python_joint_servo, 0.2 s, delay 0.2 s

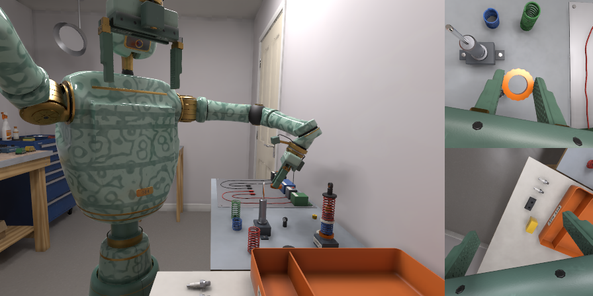R joints 134 32 -102 87 -102 127 -163, 451 -169 1304, 0 0 -100, 11 99 0, 110. L joints 91 59 -98 83 150 -116 94, 425 354 1012, -39 -24 -89, -54 84 1, 39. Torso joints 388. Base. Camera 856 -404 1242, -67 73 -13, 73 68 3
right.servo_j([2.341, 0.562, -1.779, 1.525, -1.783, 2.208, -2.851])
right.gripper.move(0.110)
left.servo_j([1.590, 1.028, -1.704, 1.449, 2.623, -2.024, 1.646])
left.gripper.move(0.039)
torso.move(0.388)
base.move(0.000, 0.000, 0.000)

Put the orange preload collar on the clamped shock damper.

left.servo_j([1.706, 1.039, -1.697, 1.649, 2.656, -1.843, 2.053])
left.gripper.move(0.029)
